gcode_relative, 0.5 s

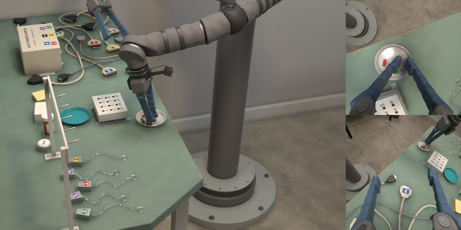R 453 -241 147, 14 77 -62, 92 13 38, 124. L 649 93 34, -10 22 -97, 90 45 0, 11. Camera 1866 1102 1128, -66 -50 -57, -62 79 3

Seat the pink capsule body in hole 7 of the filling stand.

T1 G91 G1 X0.0 Y0.1 Z0.0
T2 G91 G1 X-0.1 Y-0.4 Z-10.9 A0.0 B0.0 C2.0 S11.0
